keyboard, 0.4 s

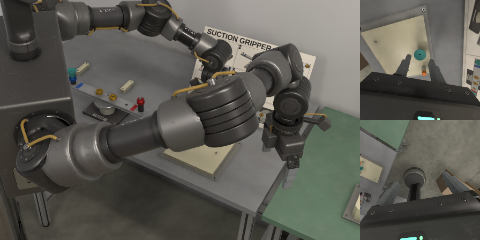R 256 893 847, 0 100 0, 26 0 -97, 110. L 147 1232 1361, 0 100 0, 83 1 56, 46. Base. Camera 1311, 2 67 74, 100 -3 0

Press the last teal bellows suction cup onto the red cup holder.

L> a1 f30 w1
